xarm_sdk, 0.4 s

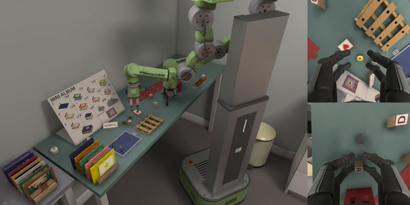R 301 252 31, 0 0 -100, 63 77 0, 17, tips 18 -17 146, 18 17 146, -18 18 147, -18 -19 147. L 218 539 90, 0 0 -100, -95 32 0, 39, tips 18 28 147, 18 -28 146, -18 -28 147, -18 27 146. Base. Camera -915 881 925, 76 -32 -56, -40 -92 -2
right.set_servo_cartesian([300.8, 251.9, 31.3, -179.8, 0.1, 140.7])
right.set_gripper_position(116)
right.move_thumb(18.4, -16.6, 146.1)
right.move_index(18.4, 16.6, 146.5)
right.move_middle(-18.4, 17.8, 147.2)
right.move_ring(-18.4, -18.5, 147.1)
left.set_servo_cartesian([218.5, 539.2, 90.3, 179.8, -0.2, -108.4])
left.set_gripper_position(264)
left.move_thumb(18.4, 27.5, 146.7)
left.move_index(18.4, -27.6, 146.5)
left.move_middle(-18.4, -27.5, 146.7)
left.move_ring(-18.4, 27.3, 146.5)
base.move(0.0, 0.0, 0.0)

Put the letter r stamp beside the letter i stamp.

right.set_servo_cartesian([300.9, 251.1, 58.8, -179.8, 0.1, 140.7])
right.set_gripper_position(117)
right.move_thumb(18.4, -17.1, 146.0)
right.move_index(18.4, 17.0, 146.3)
right.move_middle(-18.4, 16.5, 146.1)
right.move_ring(-18.4, -15.5, 146.2)
left.set_gripper_position(263)
left.move_thumb(18.4, 27.6, 146.7)
left.move_index(18.4, -27.0, 146.4)
left.move_middle(-18.4, -27.9, 146.6)
left.move_ring(-18.4, 27.3, 146.1)
base.move(0.0, 0.1, 0.0)
